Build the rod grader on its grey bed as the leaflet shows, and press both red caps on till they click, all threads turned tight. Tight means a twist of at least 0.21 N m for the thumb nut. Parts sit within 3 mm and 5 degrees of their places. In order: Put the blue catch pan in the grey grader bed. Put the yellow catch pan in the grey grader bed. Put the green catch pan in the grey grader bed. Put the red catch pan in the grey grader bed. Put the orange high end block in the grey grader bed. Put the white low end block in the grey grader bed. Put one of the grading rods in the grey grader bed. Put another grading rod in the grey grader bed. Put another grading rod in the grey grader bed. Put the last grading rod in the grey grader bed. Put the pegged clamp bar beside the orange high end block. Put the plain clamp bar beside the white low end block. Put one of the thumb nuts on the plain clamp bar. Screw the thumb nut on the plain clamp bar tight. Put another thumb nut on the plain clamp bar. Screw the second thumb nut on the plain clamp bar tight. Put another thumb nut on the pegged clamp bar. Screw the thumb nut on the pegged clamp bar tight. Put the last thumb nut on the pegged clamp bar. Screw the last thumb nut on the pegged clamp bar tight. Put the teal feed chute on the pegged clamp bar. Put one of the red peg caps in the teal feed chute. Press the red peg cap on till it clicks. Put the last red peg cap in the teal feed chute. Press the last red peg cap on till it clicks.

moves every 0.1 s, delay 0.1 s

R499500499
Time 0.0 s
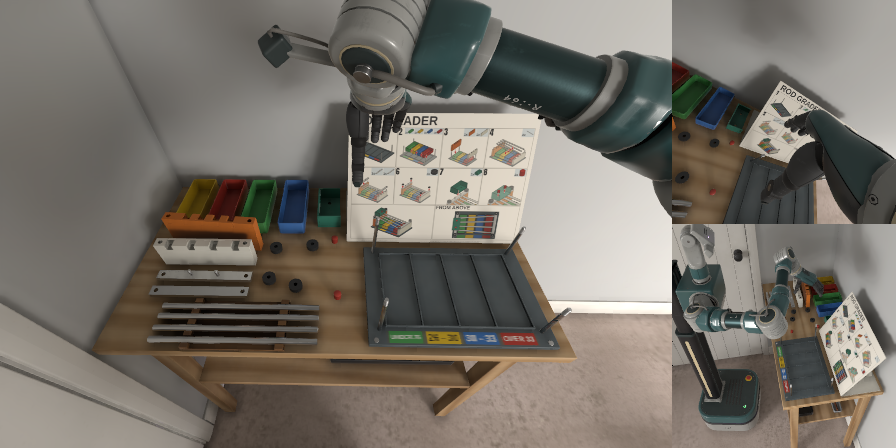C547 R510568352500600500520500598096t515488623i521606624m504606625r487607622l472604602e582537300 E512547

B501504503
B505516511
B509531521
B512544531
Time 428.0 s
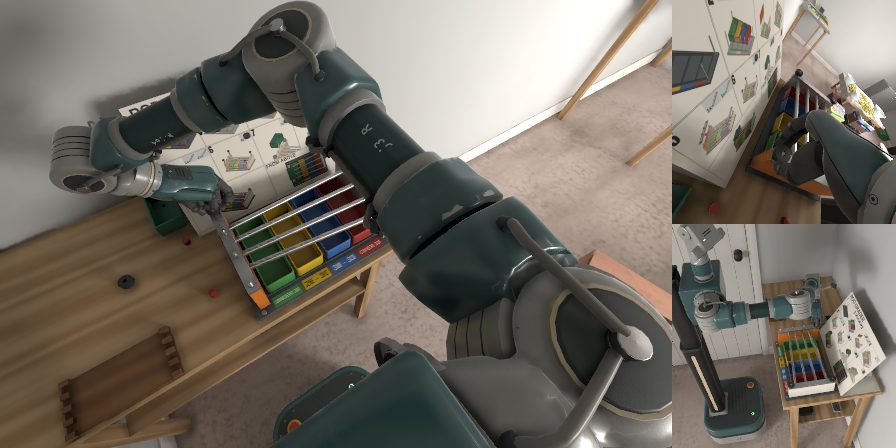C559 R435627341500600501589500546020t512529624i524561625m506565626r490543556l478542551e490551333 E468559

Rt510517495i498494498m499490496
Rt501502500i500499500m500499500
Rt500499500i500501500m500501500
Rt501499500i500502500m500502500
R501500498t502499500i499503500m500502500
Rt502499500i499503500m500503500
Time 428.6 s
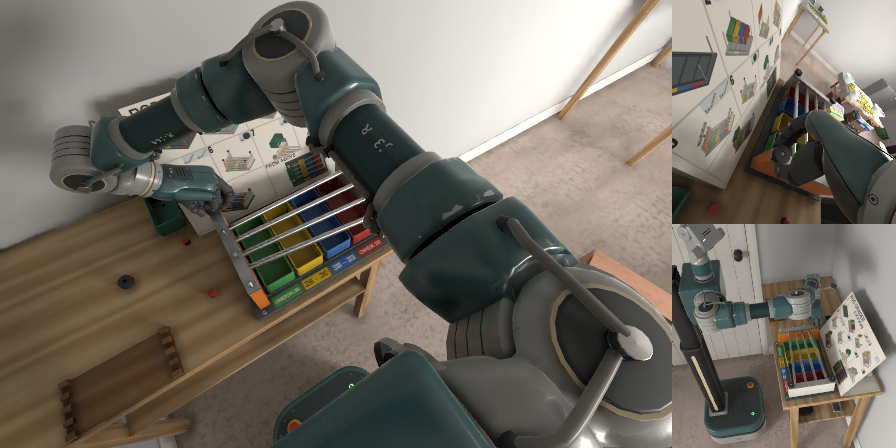C559 R436627340500600501589500546025t510525624i525563625m506567626r490543556l478542551e490552333 E468559

Rt502494500i500508500m500507500r500499502l500499501
Rt504494499i500508500m500505499r500498506l501498506
Rt504496500r500499504l500499504
Rt502500500r501497504l500499503
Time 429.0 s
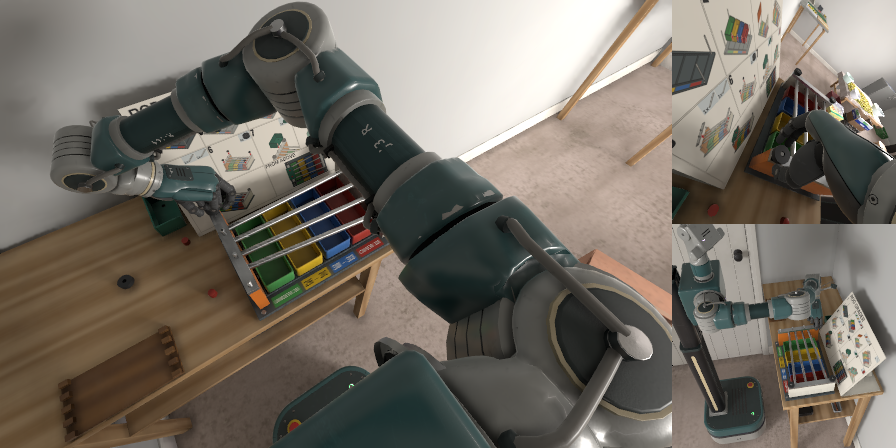C559 R436627341500600501589500545035t513521624i525570625m506573626r490542558l478540552e490552333 E468559

Rm501499500r501498504l500500502
hold
Rr500500502
Rr500500502l500500502
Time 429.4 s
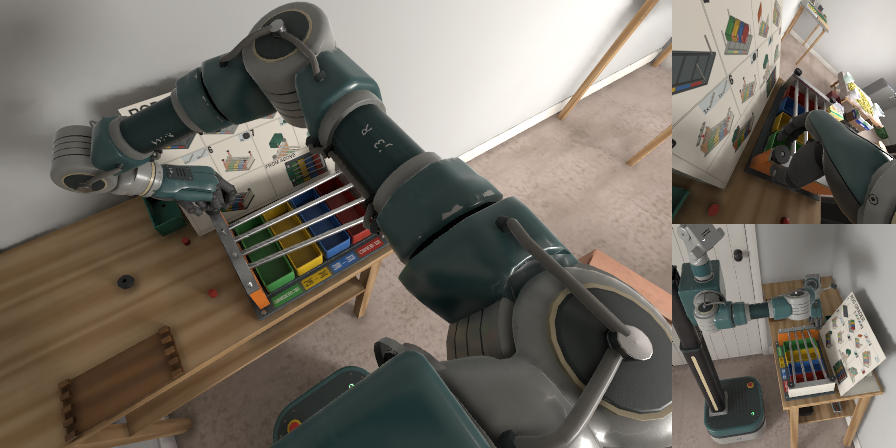C559 R435627341500600501589500545037t515521624i524572625m506572625r491539564l478540556e490552333 E468559

hold
Rr500501502
Rl501499502
R500499498
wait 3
R500494499
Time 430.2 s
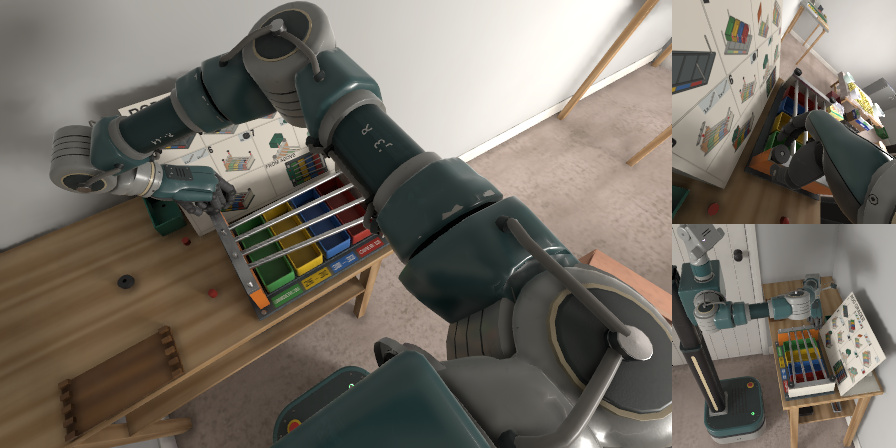C559 R435627340500600501589500545036t515521624i524572625m507572625r491540566l479539560e490552333 E468559

R500489498
R501488497
R503488496
R508485492e505482501
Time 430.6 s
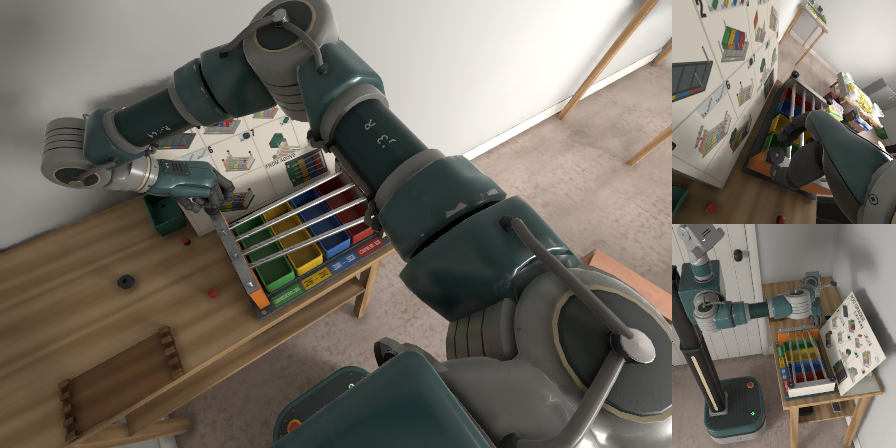C559 R436623340500600501589500545036t515521624i524572625m507572625r491540566l479539560e490550334 E468559

R512481488e507475501
R509476490e506477500
R503475496
R493485504
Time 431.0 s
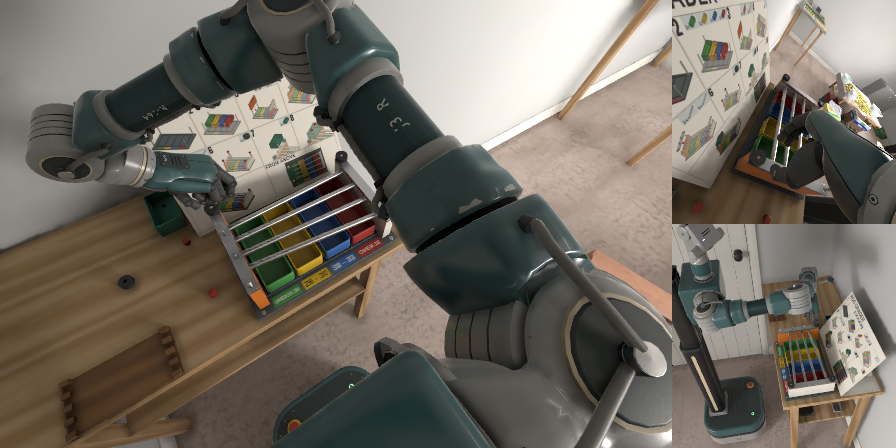C559 R439613337499600501589500546036t515521624i524572625m507572625r491540566l479539560e494539334 E468559

R486498510
R488507508
R495510503
R499507499
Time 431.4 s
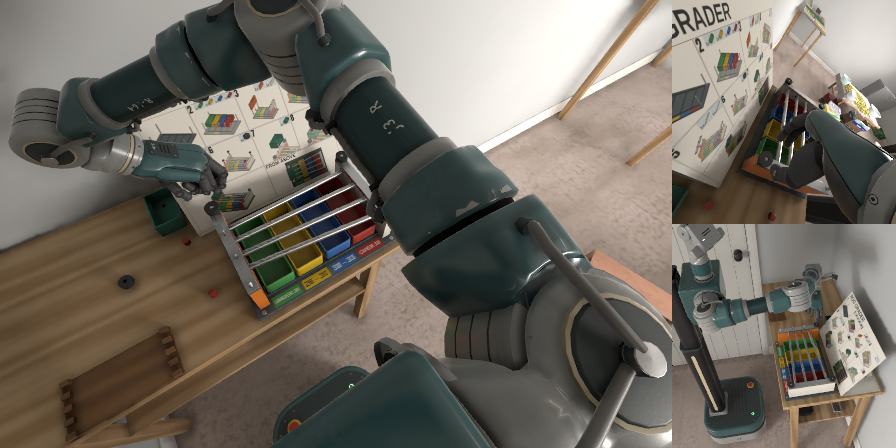C559 R436615340500600500589500545036t515521624i524572625m507572625r491540566l479539560e491541332 E468559

hold
hold
B500501500
B497507500
B492519500
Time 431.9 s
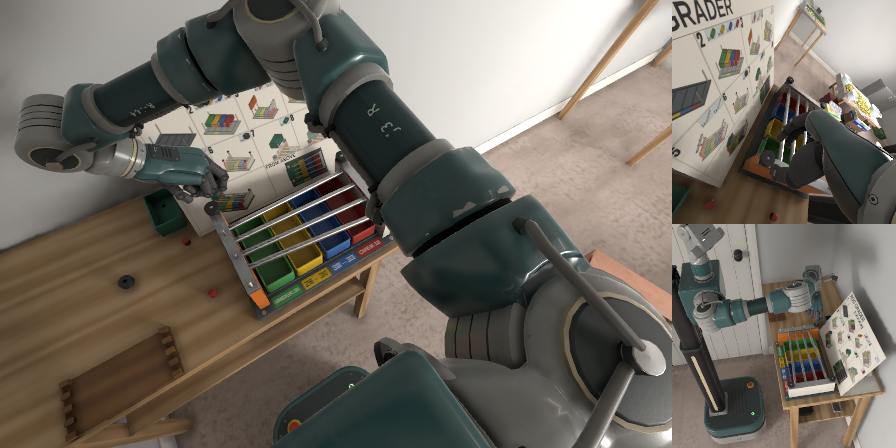C559 R435615340500600500589500545036t515521624i524572625m507572625r491540566l479539560e490542332 E468559

R499499497 B486532500
B481543501
B477551501
B475555501
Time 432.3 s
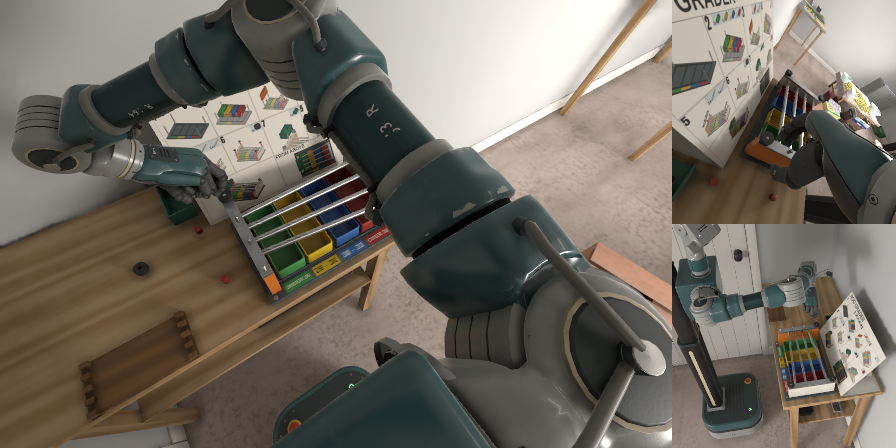C559 R435615339500600501589500545036t515521624i524572625m507572625r491540566l479539560e488542329 E468559

B475555500
B477552500
B480546500
B484537500
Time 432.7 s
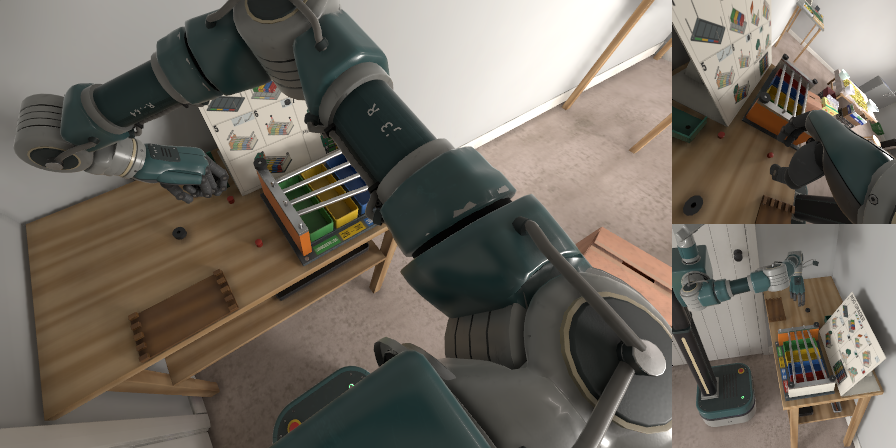C559 R436615341500600501589500546036t515521624i524572625m507572625r491540566l479539560e489542331 E468559

B489525500
B495512500
hold
hold
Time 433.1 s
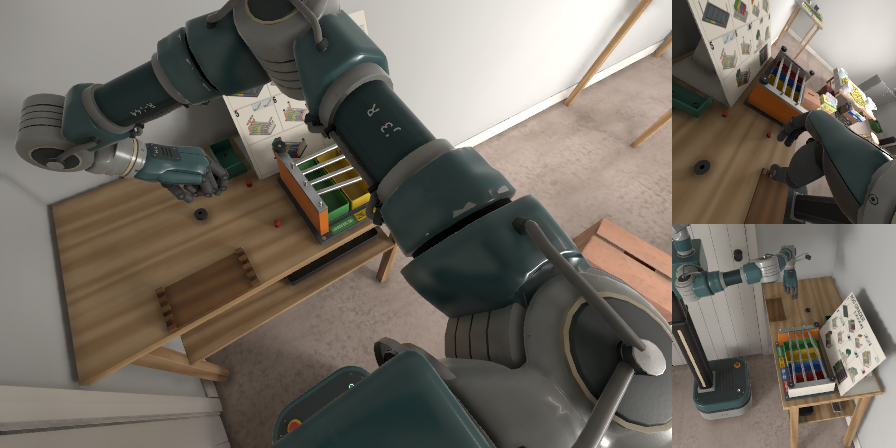C559 R436615341500600501589500545036t515521624i524572625m507572625r491540566l479539560e491542334 E468559

hold
hold
hold
hold
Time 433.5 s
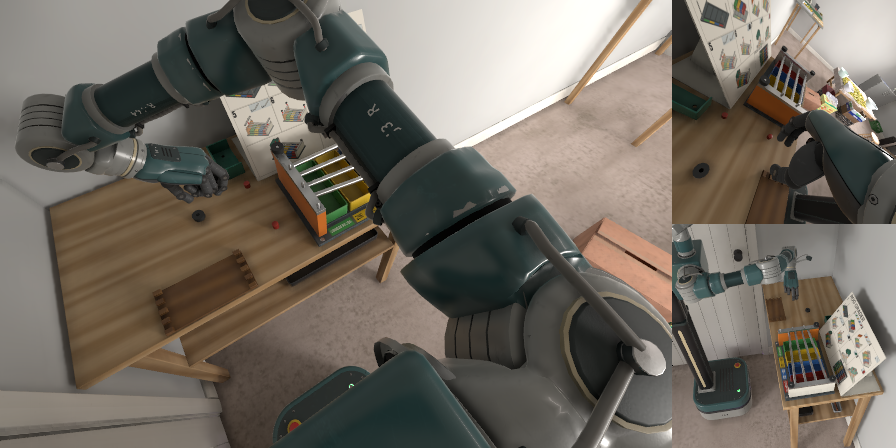C559 R435615340500600500589500545036t515521624i524572625m507572625r491540566l479539560e490542332 E468559

hold
hold
R500498499500498500500t500497500i499503500m500503500
R498497499500495500500
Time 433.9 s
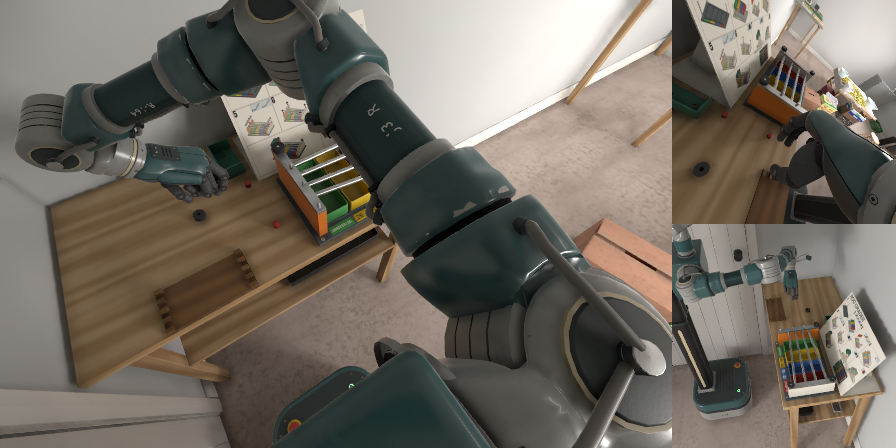C559 R435615340500600500589500546037t515521624i524573625m507572625r491540566l479539560e491542333 E468559

R494500502500491500500
R489507505500487500500
R481520510500485500500
R473531514500483500500
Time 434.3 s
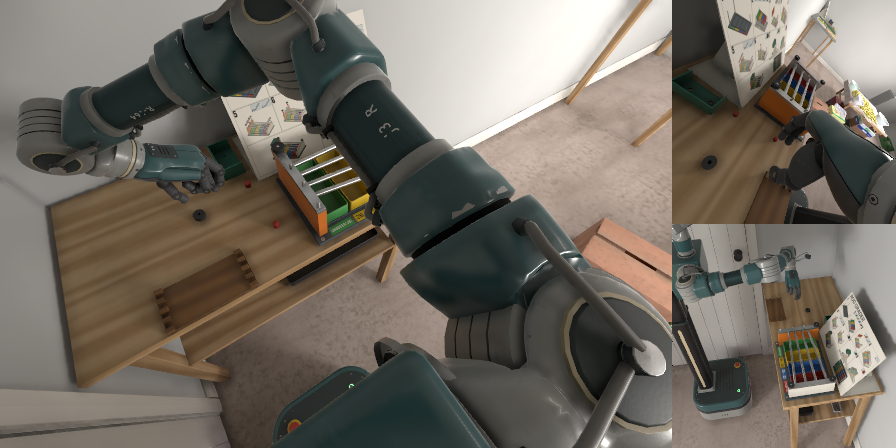C559 R430619343500600500579500561042t515518624i523575625m507575625r491540566l479539560e488543331 E468559

R470538516501482500500
R470540516501481500500e483536491
R473539515501482501500
R478538514501484501500e493547492
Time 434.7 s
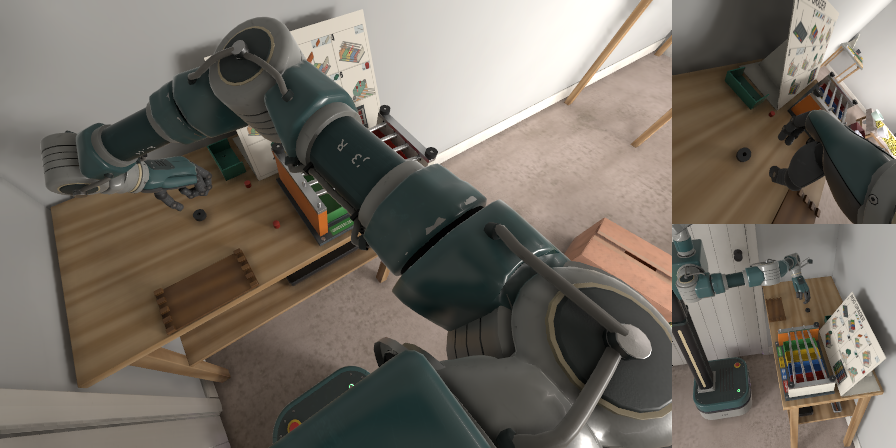C559 R420634350500600500562500578042t515518624i523575625m507575625r491540566l479539560e482553328 E468559

R485532510501487501500e501544495
R493527506500490501500e503532497
R497517502501493501500e502519498
R499511500e501513497
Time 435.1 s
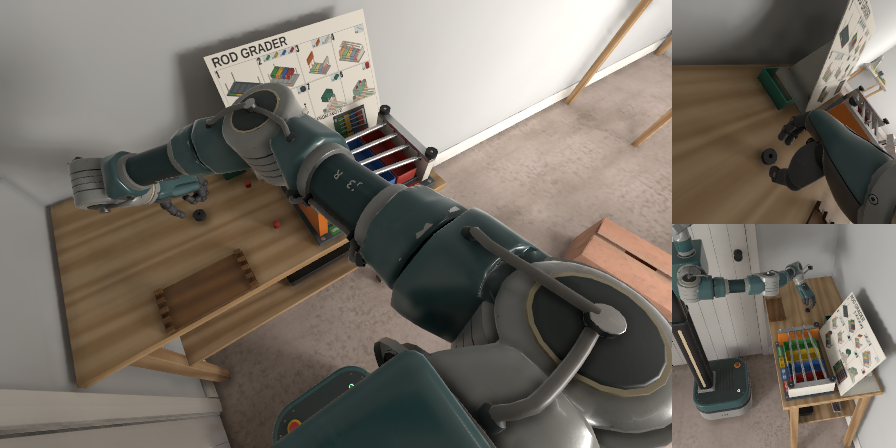C559 R414647354500600500547500588042t515518624i523575625m507575625r491540566l479539560e481570325 E468559

R500506499
R500502498500500500500
hold
hold
hold
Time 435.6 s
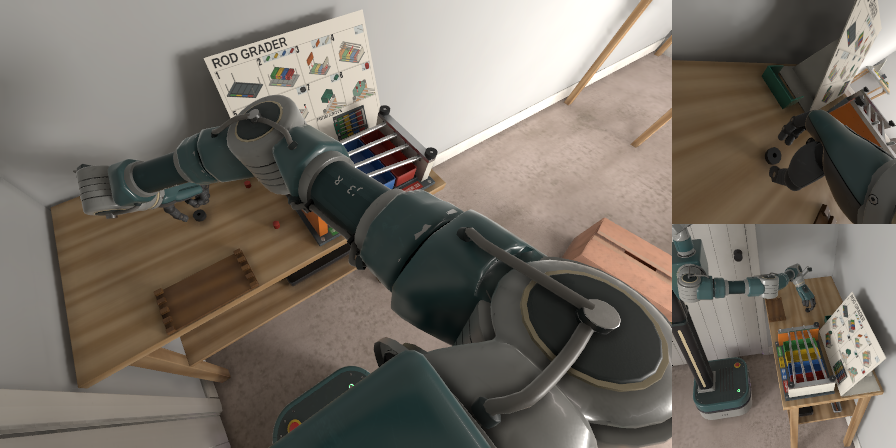C559 R414649354500600500546500589042t515518624i523575625m507575625r491540566l479539560e481572325 E468559

hold
hold
R501499500
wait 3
R501503500
R502507500e501510498
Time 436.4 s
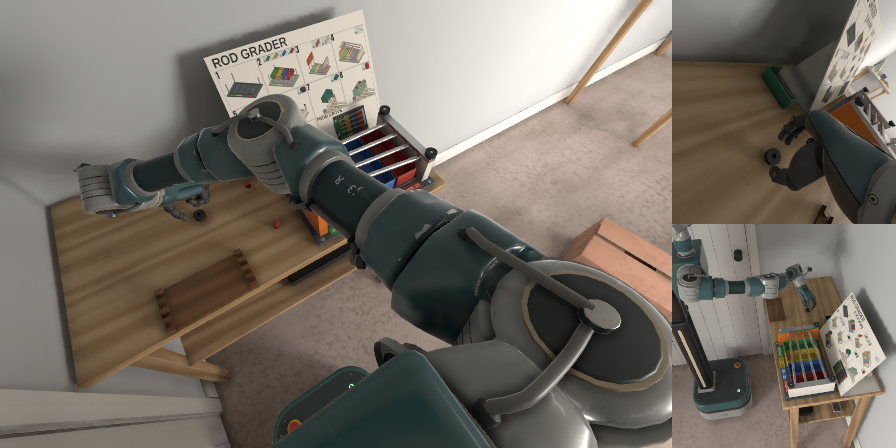C559 R414649354500600500546500589042t515518624i523575625m507575625r491540566l479539560e481572325 E468559

R502513500e501518496
R501516500e500521493
R500514499e499517493
R500510498e499512494
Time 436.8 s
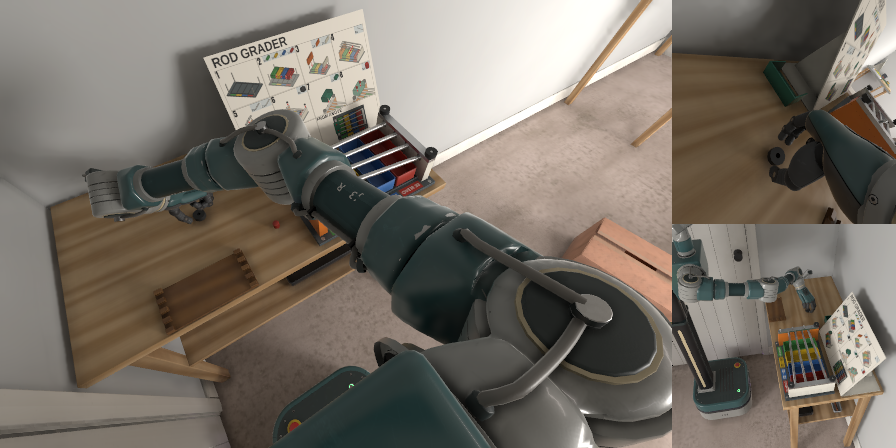C559 R415655355500600500546500589042t515518624i523575625m507575625r491540566l479539560e482580323 E468559

hold
hold
hold
Rt500506500i500496500m500494500
Rt500512500i500490500m500489500
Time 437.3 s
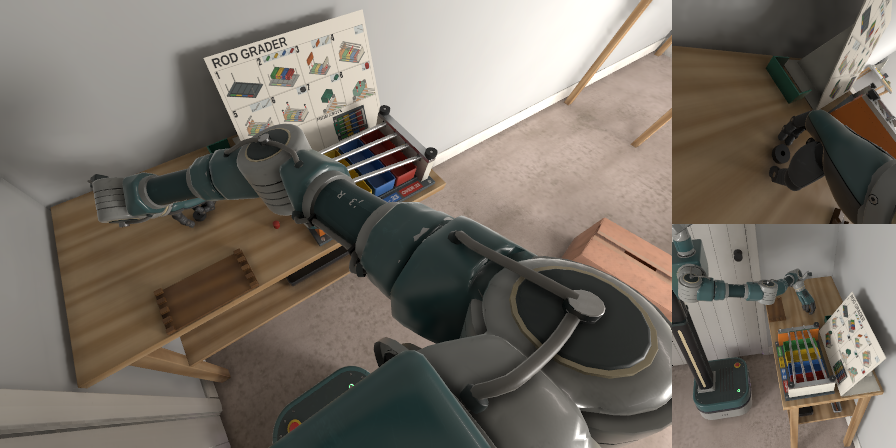C559 R415657355500600500546500589042t515518624i523575625m507575625r491540566l479539560e482581322 E468559

Rt500512500i500489500m500488500
Rt500510500i500489500m500495500
Rt500498500i500496501m499500500
R500500499t500502499i500501500m499497499
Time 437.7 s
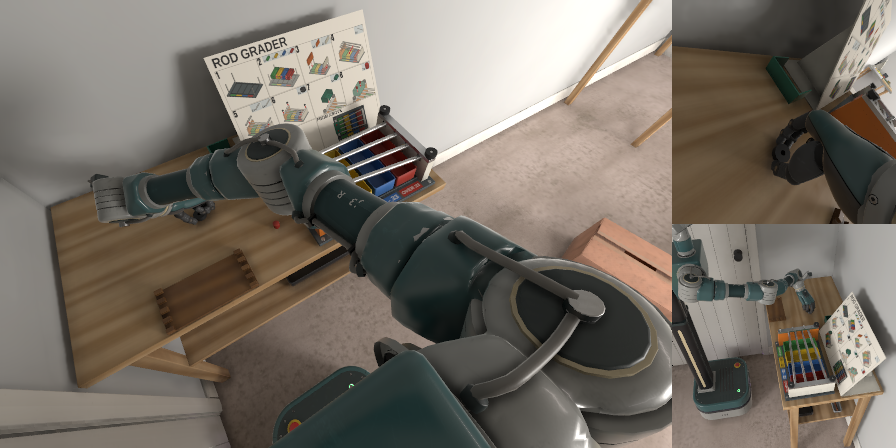C559 R415657355500600500546500589023t515527625i524565625m507566626r491540566l479539560e482581323 E468559

Rt501508498i499499499m499494498r499500498l500501498
Rt501512497i499498499m500493498r499500497l501500497
Ri500497499l501500497
Rt500511497i500496499r500500497l501500497
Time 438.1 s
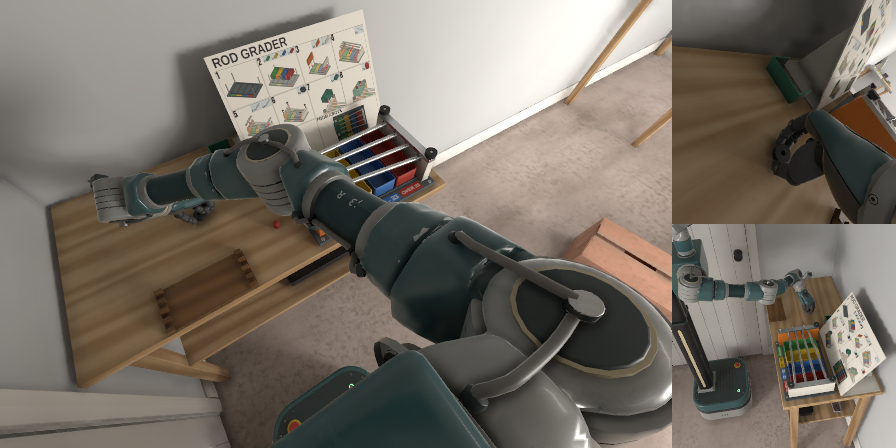C559 R415657355500600500546500589022t515528624i523564625m506565626r490540565l479539558e482581322 E468559

Rm500493498r500500497
Ri499496499l500500498
Rm500492497r500500497l500500498
R501497499t500511497i499495499l500500498
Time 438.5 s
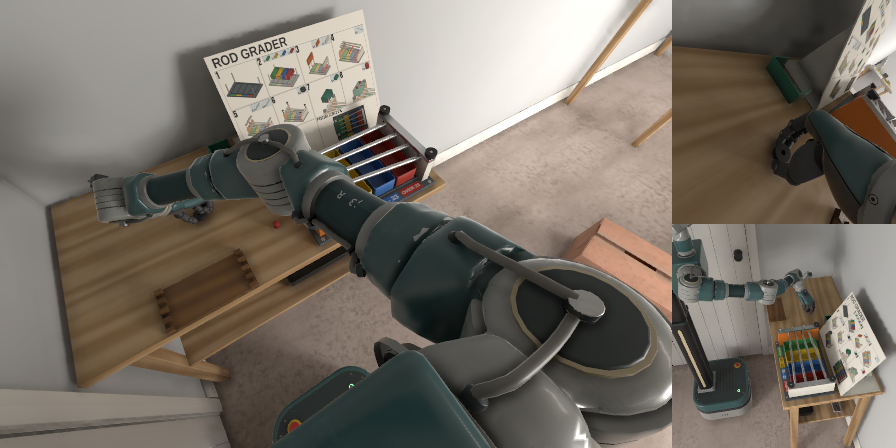C559 R415657355500600500546500589022t515528624i523564625m506565626r490540561l479539555e482581322 E468559

R501493499r500501497l500501498
R502488499500498500500t500512497r500501497l500501498e507497506
R505485498500496500500e512497510
R515480497500494500500t500513497r500501498l500501499e522491519
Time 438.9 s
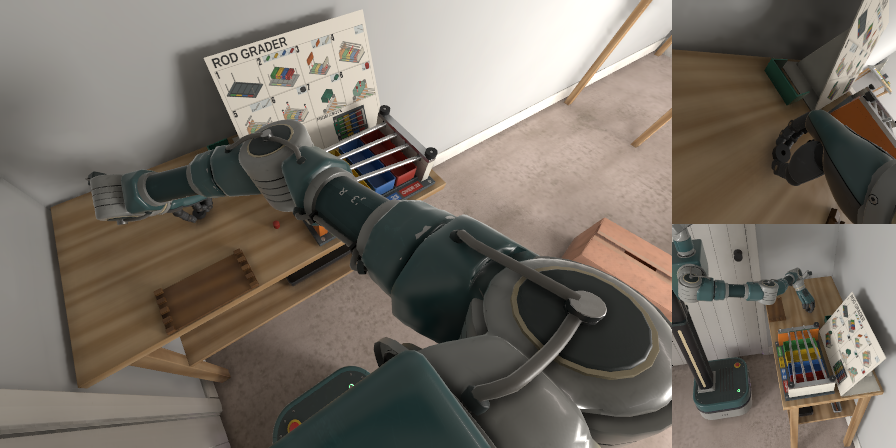C559 R415654355500600500545500589021t515528624i523564625m507565626r490541558l478540553e483580324 E468559

R527476495500492500500l500501499
R538474494500491500500m500492497r500501499
R545475493500492500500t501514496i499495498m499491497r500502499l500501499
R548476492500493500500
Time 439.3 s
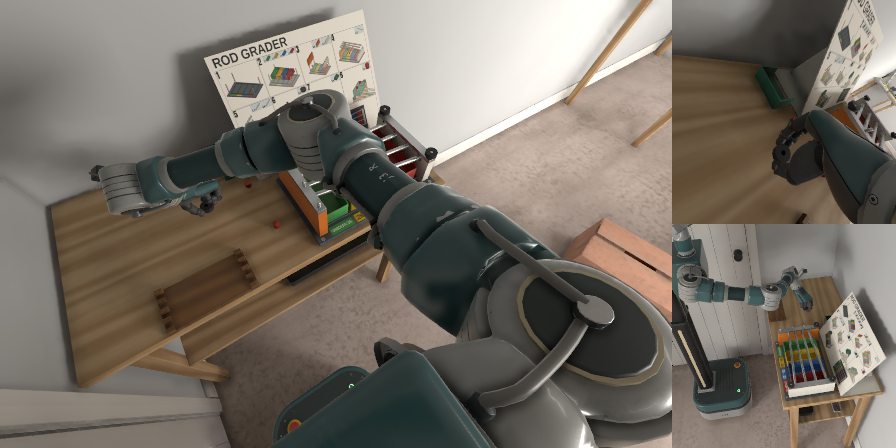C559 R425644353499600501535499594021t515528624i523564625m507565626r490542556l478541551e497575335 E468559

R548477492499494499500
R548477492499496499500
R549479492499497499500
R549480491500497499500
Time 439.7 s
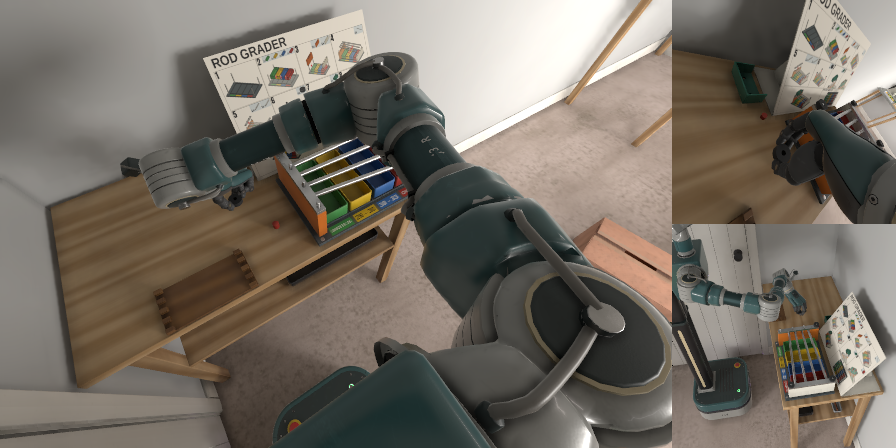C559 R448633350499600501526499597021t515529624i523564625m506565626r490543556l478542551e524566344 E468559

R549480491500495499500
R549480491499494499500
R550480492499492499500
R549482491500491499500
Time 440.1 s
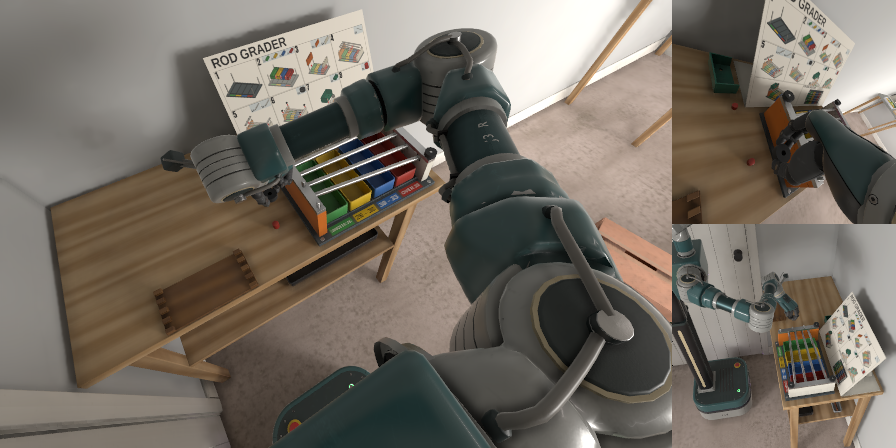C559 R467625348499600501520499598021t515529624i523564625m506565626r490543556l478542551e541561345 E468559

R547485491500489500500t499514497
R538490492500489500500
R526496494500489499500
R513502497500492499500
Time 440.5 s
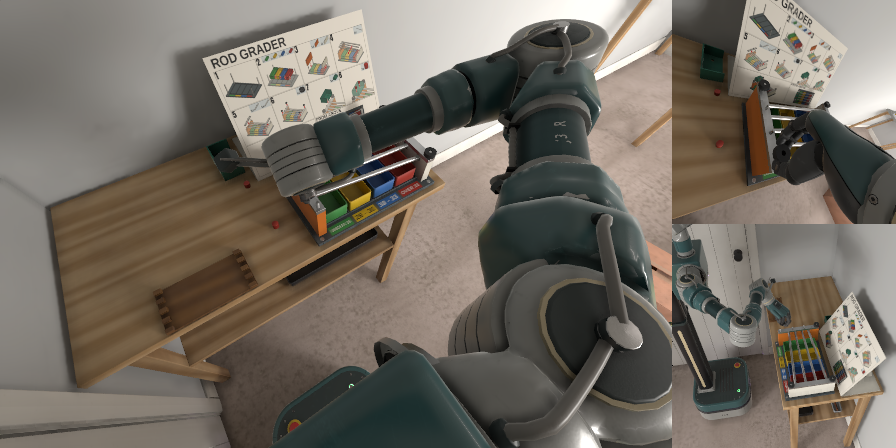C559 R486619345499600501504499600021t514528625i523564625m506565626r490543556l478542551e565557339 E468559

R504505499500496500500
R500505499499498500500
hold
hold
